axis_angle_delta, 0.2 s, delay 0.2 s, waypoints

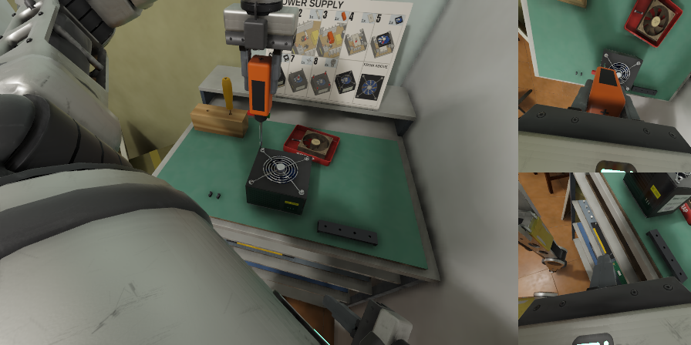R 232 -13 30, 17 76 -63, 86 20 47, 0. L 379 321 302, -2 -1 -100, 48 -88 0, 42. Base. Head 44 51. Camera 95 53 507, 45 44 -78, 69 -72 0

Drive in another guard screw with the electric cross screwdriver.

right position: 0.0 0.0 0.0; gripper: 0.0
left position: 1.8 1.0 -0.8; rotation: 0.47 -0.77 -0.42 0.4; gripper: 3.2
base: 0.0 0.0 0.0
head: -0.1 -0.1
